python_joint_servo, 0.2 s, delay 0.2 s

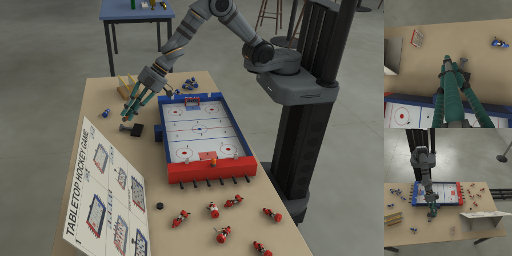R joints -17 7 37 106 -55 -7 27, 761 168 106, 63 20 -75, 58 -76 29, 20. Torso joints 704. Base. Camera 723 1236 739, -16 -82 -55, -98 19 1
arm.servo_j([-0.302, 0.129, 0.640, 1.842, -0.960, -0.116, 0.471])
arm.gripper.move(0.020)
torso.move(0.704)
base.move(0.000, 0.000, 0.000)

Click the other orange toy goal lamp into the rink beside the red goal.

arm.servo_j([-0.715, 0.608, 0.597, 1.817, -0.850, 0.125, 0.413])
arm.gripper.move(0.012)
